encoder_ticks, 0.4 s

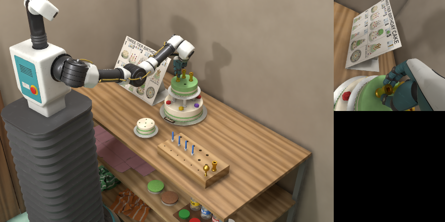R joints 62 9 47 35 -87 -51, 669 -238 262, 0 0 -100, 65 76 0, 18, tips 15 29 124, 24 61 126, 6 63 125, -10 41 60, -21 41 55. Torso joints 446. Base. Camera -1005 -1460 1443, 65 50 -57, 61 -79 0
2758,2152,2584,2442,1055,1462,18,15,29,124,24,61,126,6,63,125,-10,41,60,-21,41,55,446,0,0,2048

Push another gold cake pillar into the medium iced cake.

2760,2152,2581,2442,1055,1462,32,15,21,125,24,71,126,6,70,125,-10,41,61,-21,41,55,446,0,0,2048
